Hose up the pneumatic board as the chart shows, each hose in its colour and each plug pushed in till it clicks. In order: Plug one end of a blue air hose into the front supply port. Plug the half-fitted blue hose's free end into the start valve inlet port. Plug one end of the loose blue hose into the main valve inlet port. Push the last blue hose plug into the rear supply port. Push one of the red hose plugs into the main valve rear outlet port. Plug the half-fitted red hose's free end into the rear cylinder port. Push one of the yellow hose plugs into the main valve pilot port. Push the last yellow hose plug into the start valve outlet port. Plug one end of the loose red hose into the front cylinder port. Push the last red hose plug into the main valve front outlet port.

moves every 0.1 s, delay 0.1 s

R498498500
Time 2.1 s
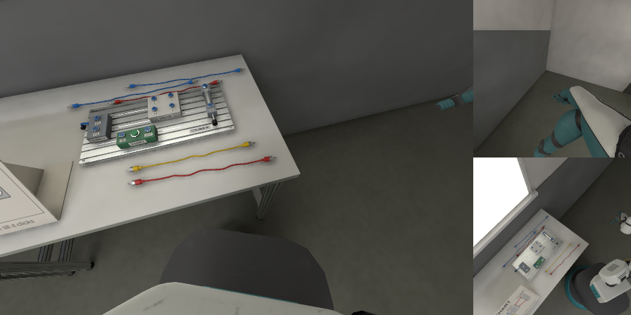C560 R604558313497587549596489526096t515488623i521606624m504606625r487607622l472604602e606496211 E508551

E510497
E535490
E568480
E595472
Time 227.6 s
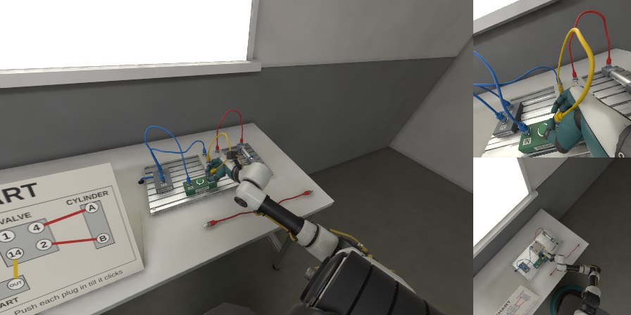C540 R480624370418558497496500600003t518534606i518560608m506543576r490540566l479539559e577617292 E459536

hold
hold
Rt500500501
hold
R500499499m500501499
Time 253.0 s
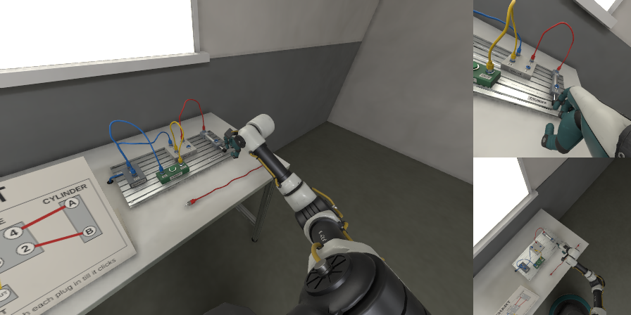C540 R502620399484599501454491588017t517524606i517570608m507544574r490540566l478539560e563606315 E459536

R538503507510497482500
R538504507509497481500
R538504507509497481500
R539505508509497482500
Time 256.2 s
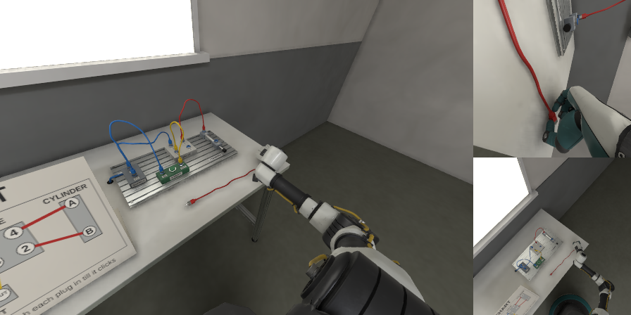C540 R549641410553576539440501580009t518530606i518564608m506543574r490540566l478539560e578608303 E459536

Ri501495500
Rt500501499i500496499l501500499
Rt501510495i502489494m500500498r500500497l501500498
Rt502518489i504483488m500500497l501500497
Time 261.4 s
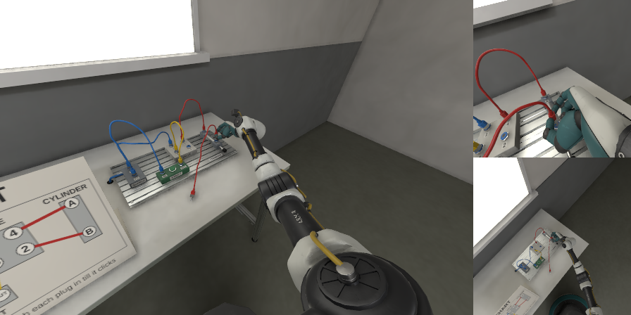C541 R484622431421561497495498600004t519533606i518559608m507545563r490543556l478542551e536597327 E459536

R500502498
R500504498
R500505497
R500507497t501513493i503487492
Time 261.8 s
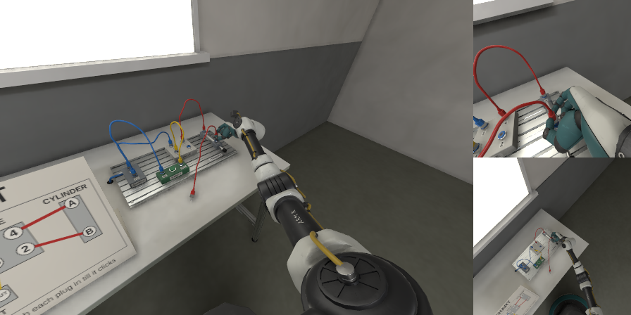C540 R484624432422563498495497600004t520533606i518559608m507545563r490543556l478542551e535597327 E459536

R500509496t500515492i503485491
R499511496t500518491i504483489
R499510496t500520489i502480486
R499510496t501522487i504478484
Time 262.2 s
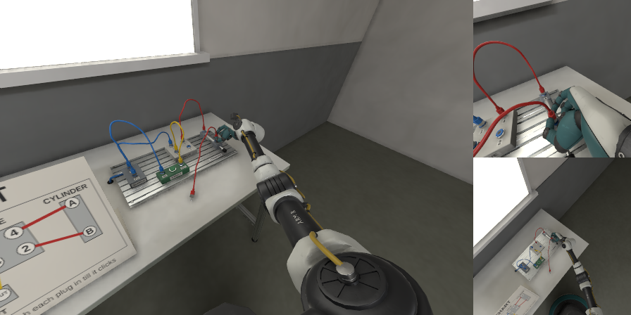C540 R483626432422562498495497600004t520534606i519560608m507545563r490543556l478542551e535597328 E459536

R500513494t501524485i505476483
R500514494t501524485
R499516494i505476482
R499517494t501524484i505476483
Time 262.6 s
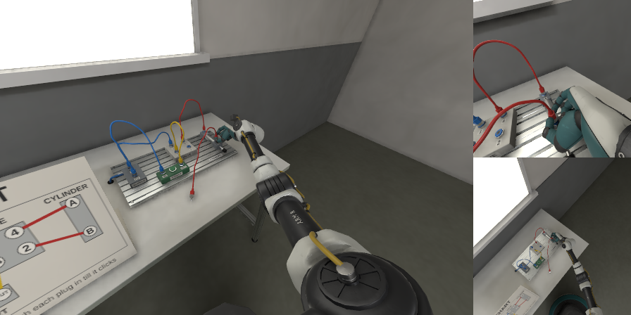C540 R483627432422562499495495600003t521535606i519560608m507545563r490543556l478542551e534597328 E459536

R499517494
hold
hold
hold
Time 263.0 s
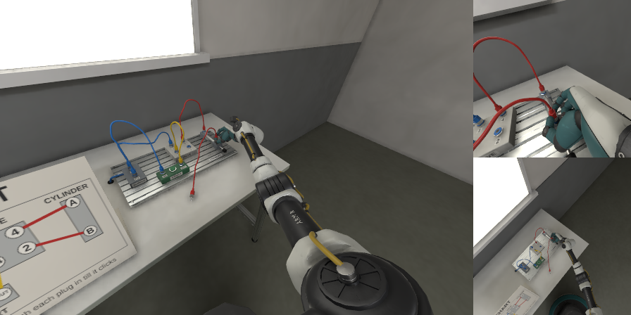C540 R483628432422562499495495600002t521536605i519560608m507545563r490543556l478542551e534597328 E459536

hold
R500504496t500517490i504480487
R500497498t500506497i501492497
R500495498t500499500i500501500
Rt500497500i500503500
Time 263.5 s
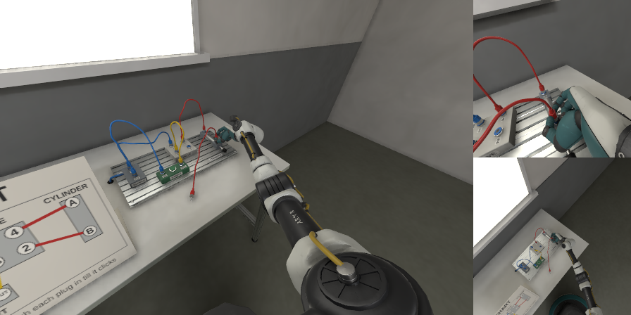C540 R483628432422563498495497600002t521535605i518560608m507545563r490543556l478542551e534597328 E459536

Rt501496501i500505500
Rt498491502i499508499m500499505r500500503l500498504
Rt497491502i499506499m500498507r500499504l500499503
Rt496496500m500498507r500498507l501498506
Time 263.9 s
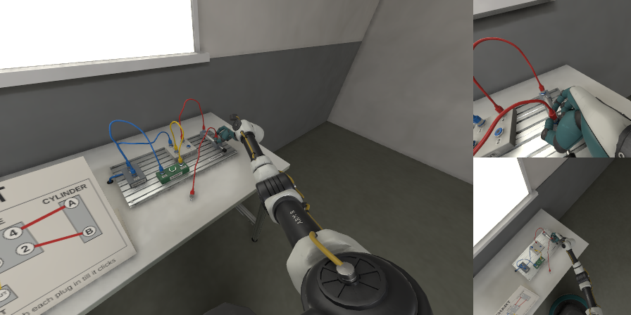C541 R483627431422563498495497600010t521530606i518565608m507545564r490543557l478541551e534597327 E459536

Ri499500500m500500506l501500503
R501496498t499500499i500501500m500500504r500500503l500500503
R507486498501498498500i500501500m500500503r500500502l500500502
R514474496502495497500t500499500r500500502
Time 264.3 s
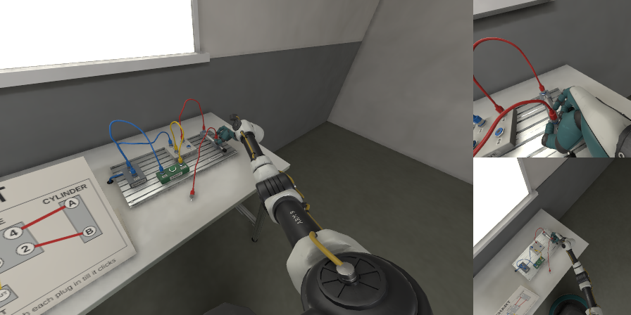C541 R483627431422563498495498600015t517526606i517569608m507543572r490541563l478540557e534597327 E459536

R514461488504491495500
R507455478505488493500l500500501
R498453470506486491500r500499501
R492456466506484490500
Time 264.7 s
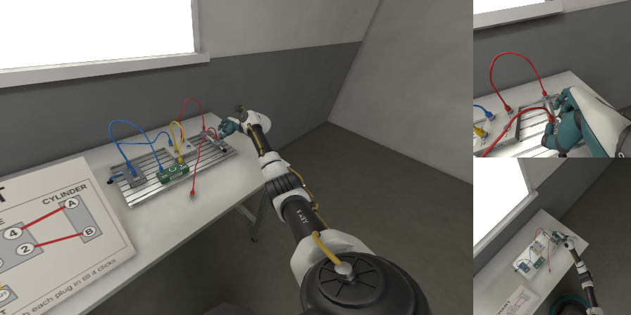C541 R487615427427568493484494599017t517525606i517570608m507543574r490541565l478540558e541596327 E459536

R489464464507483490500l501499501
R489472465507483490500
R490481466506483490500
R490486468506483490500
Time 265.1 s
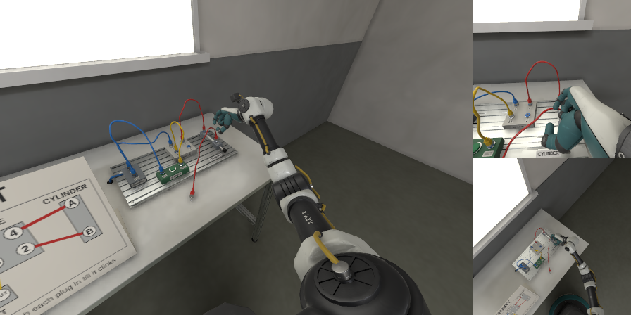C540 R485601414440579485462488592017t517525606i517570608m507543574r490540566l479539560e546596327 E459536

R490491469507483490500
R489492469507484490500
R489495468507484490500
R490497467506483490500
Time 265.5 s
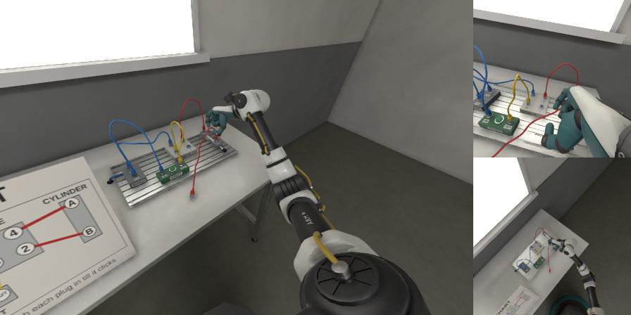C540 R481598402456588481441487580017t517525606i517570608m507543574r490540566l479539560e545597327 E459536

R490502468506483490500
R490505468506483490500
R490509468507484490500
R490511468507484490500
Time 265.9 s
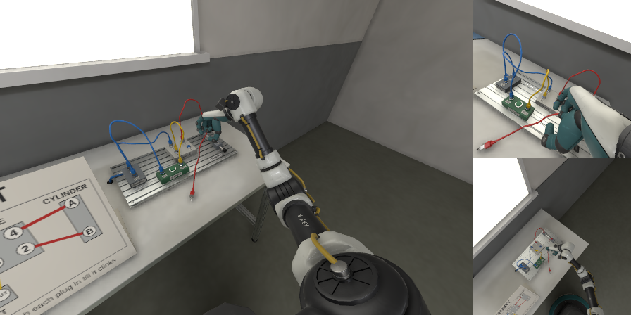C540 R478599389473594481423490563017t517525606i517570608m507543574r490540566l479539560e542600325 E459536

R490513467507484490500
R489516467506484490500
R489523466506484490500
R490528466506485490500
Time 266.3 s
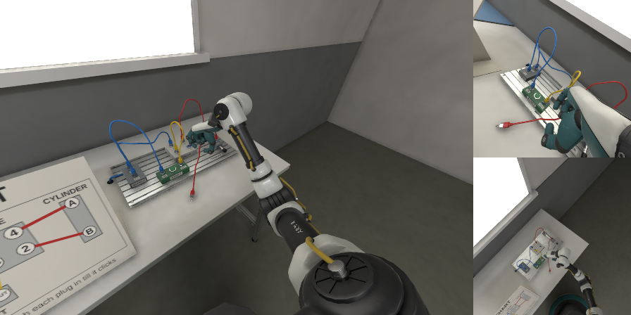C540 R474605377490599487410497544017t517525606i517570608m507543574r490540566l479539560e536606321 E459536

R491532468506486491500
R492533472505488492500
R493532476504490493500
R494529480503491494500
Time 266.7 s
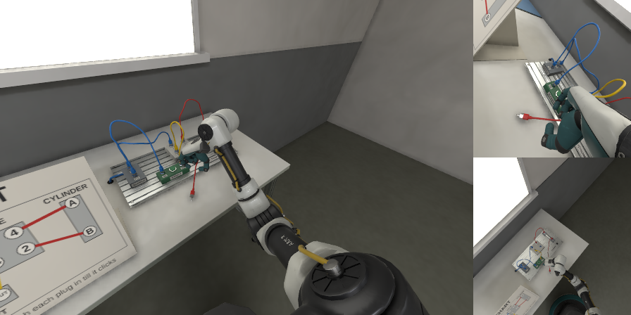C540 R471618365505600494403506526017t517525606i517570608m507543574r490540566l479539560e528616312 E459536

R495526484503492495500
R496522487503493496500
R498517492503495497500
R499512496502496497500
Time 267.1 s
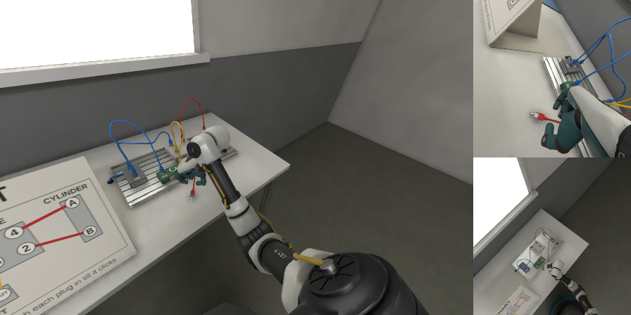C540 R469629359512599499402512515017t517525606i517570608m507543574r490540566l479539560e523623304 E459536

R500506499
R499502499
R500500499
hold
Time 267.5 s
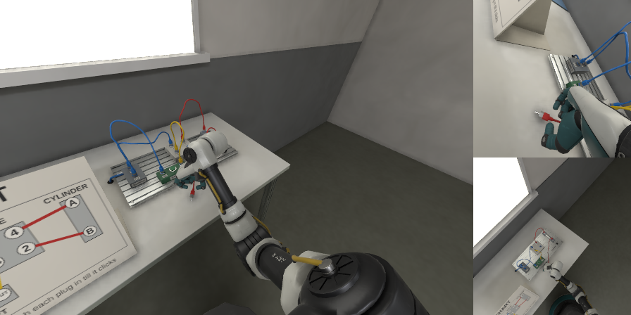C540 R469633358515599501402514512017t517525606i517570608m507543574r490540566l479539560e522624301 E459536

hold
hold
R500498499500499500500
R500499499t500504500i500495500
R500504498t500505499i501495498m500500499r500500499l500500499
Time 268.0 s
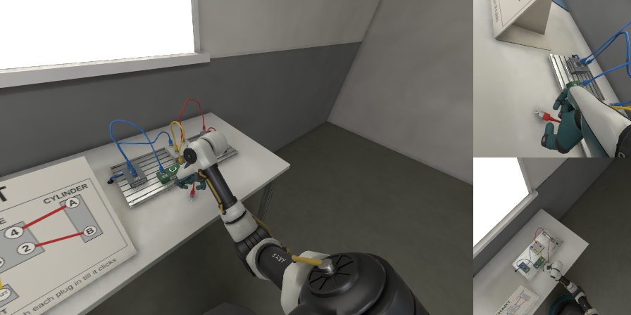C540 R469633359515599501402514511017t517525606i517570608m507543574r490540566l479539560e522624301 E459536

R499509498501500500500t500503500i500496500m500500501r500501500l500501500
R499511498t500506498i501494498m500500499r500500499l500500499
R499510499t500500501i500500501m500500501r500500501l500500501
R500509499t500504499i501494498m500500499r500500499l500500499
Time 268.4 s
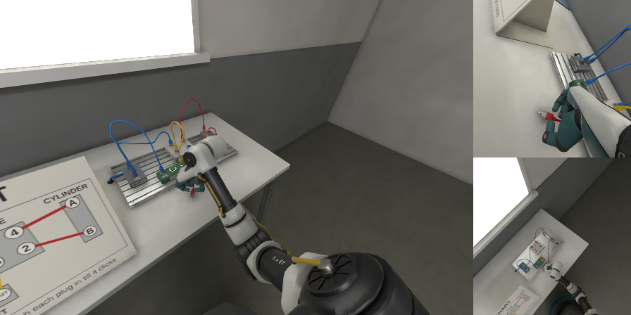C540 R469637358515599502402514511007t517531605i518563606m507543573r490540566l479539559e522625300 E459536

R500508499t500498501i499503501m500500501r500500501l500500501
R500506499t500498501
R499504499i499504502
hold
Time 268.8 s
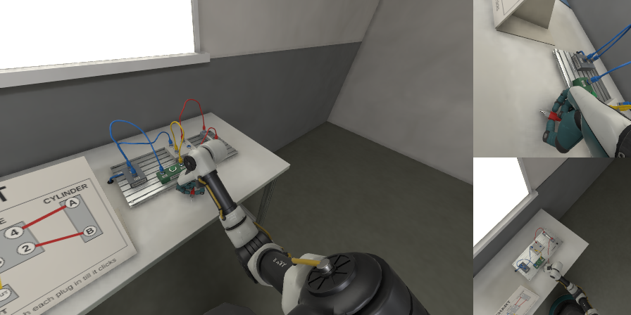C540 R469641358515599502402514511009t517530606i518565607m507543574r490540566l478539560e523626298 E459536

hold
hold
Rt500505500i501495500
hold
Ri501495500
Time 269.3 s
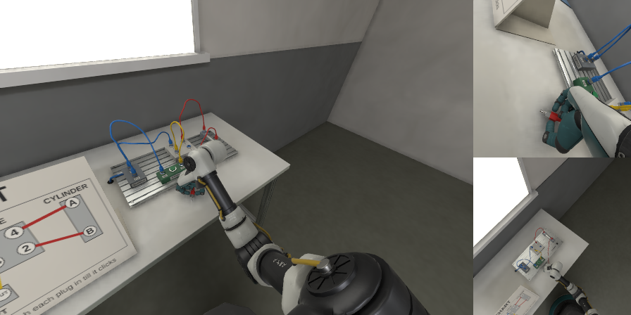C540 R469641359515599502402514511009t517530606i518565608m507543574r490540567l478539560e523626298 E459536

Ri500495500
Rt501505497i501492496m500500499r500500498l500500499
Rt502513492i503485491m500500497r500500497l501500497
Rt503520487i505481486
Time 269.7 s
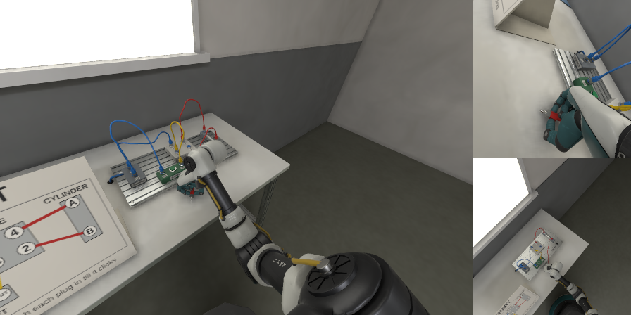C540 R469641359515599502402514511003t517533607i518560608m507543574r490540566l478539560e523626298 E459536

Rm500500497r500500497l501501497
R501491499501499500500t502520489i504480488m500500497r500500497l501500497
R503478501502497501500m500500497r500500497
R507469509504493503500i504480487m500500497r500500497l500500498
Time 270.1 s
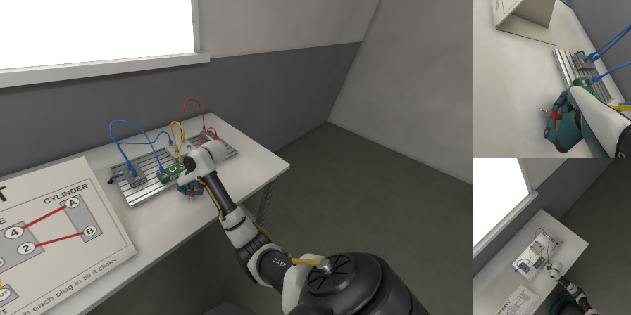C540 R469641358515599503402514510001t518535604i518559607m507543570r490540562l479540556e523626298 E459536

R515468521506489505500i504479486m500500497r500500497l500500498
R518472530508486507500
R517477532509485508500m500500497r500501498l500501498
R511481530510485508500
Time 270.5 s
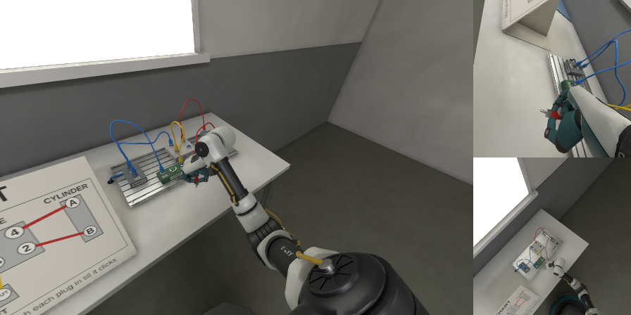C540 R474629366508599512400508498001t517535605i519559608m507543566r491540559l479539553e532620308 E459536

R507483529511485508500
R503485528512486509500m500501498r499501499l500501499
R502486528513487509500
R500487527514487509500
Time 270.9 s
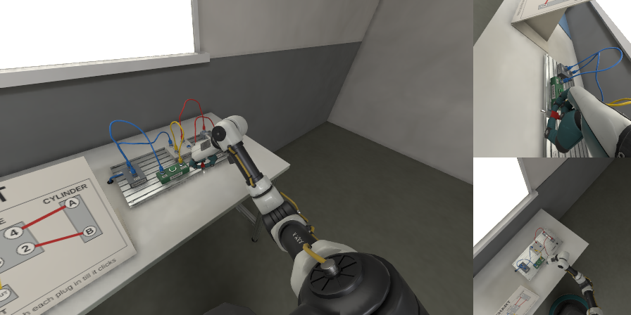C540 R476623379493596527403499478001t517535605i519559608m507543564r490541558l479541552e541612316 E459536

R498488527514488509500m500501499r500501499
R496489527514490509500
R494490527515491509500
R492490527516492510500
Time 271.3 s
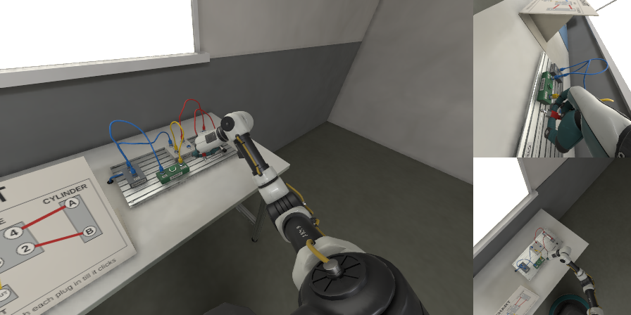C540 R475618391476588541408493461001t517535605i519559608m507545562r490542556l478541551e543608320 E459536

R490492527517492510500
R487492526518494509500
R485494525518495508500
R482495524517497508500
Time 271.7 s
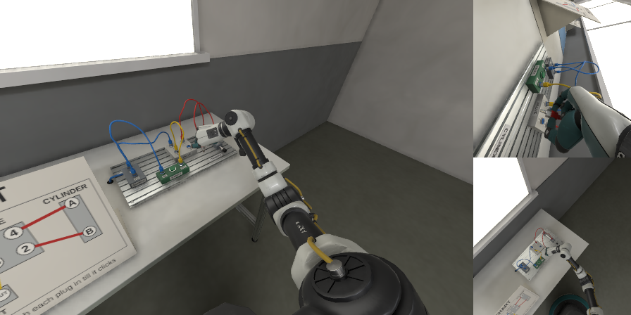C540 R471615404460572557414492450001t517535605i519559608m507545562r490542556l478541551e541605322 E459536

R480496522516498507500
R477498519515499506500
R475499517514500505500
R475503514512501504500
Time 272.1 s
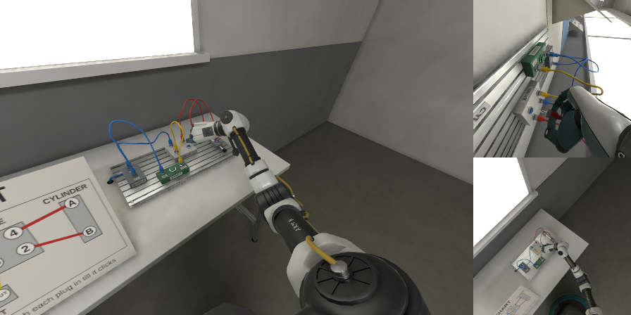C540 R463614414452554569417495445001t517535605i519559608m507545562r490542556l478541551e533603323 E459536

R477506511511501504500
R483510507509501503500
R492511502506501502500
R497509499
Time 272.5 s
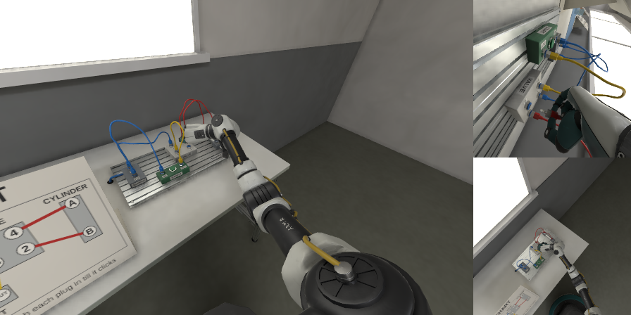C540 R454616420450540577416499445001t517535605i519559608m507545562r490542556l478541551e525603323 E459536

R500505498
R500501498501500500500
hold
hold
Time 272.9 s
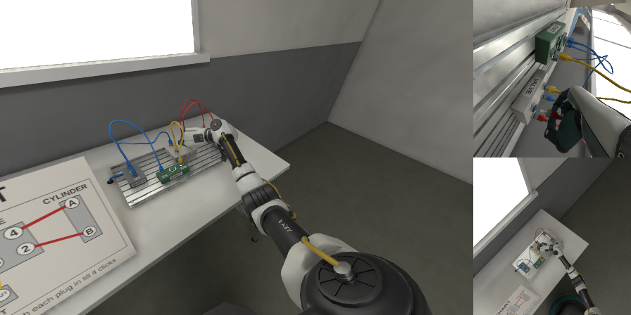C540 R453619420450538578416500446001t517535605i519559608m507545562r490542556l478541551e525604322 E459536

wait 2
R500499499500500502500t504521488i505478484r500501499
R500501500500500504500t504522487i505477483
R501502500501500505500i505477482
R501501499501500505500
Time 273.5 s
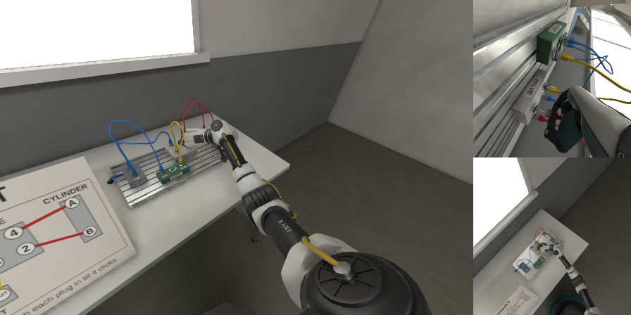C540 R453620420449536578416498446001t518535605i518559608m507545562r490543556l478541551e525604322 E459536

R500501498501500504500
R500501498500500503500
R500501498
R500502498
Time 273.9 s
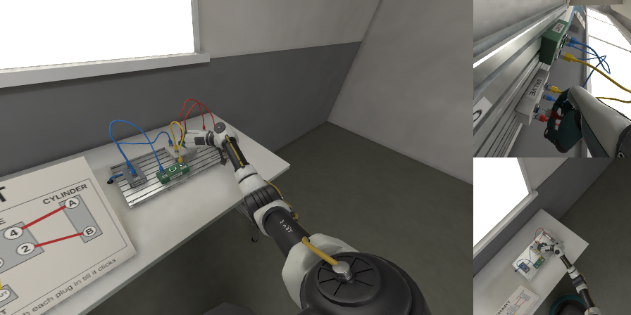C540 R453621420447533578416494446001t518535605i519559607m507545562r490543556l478541551e527605322 E459536

R500504498
R500505498
R501507499
R501508499
